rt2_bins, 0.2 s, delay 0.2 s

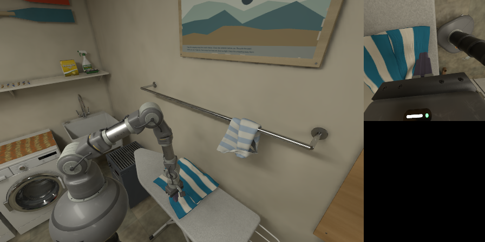R 143 -393 981, 0 -1 -100, -71 70 0, 0. Camera -493 -482 1831, 89 5 -46, 3 -100 -3

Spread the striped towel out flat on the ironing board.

0 160 146 128 128 128 128 255
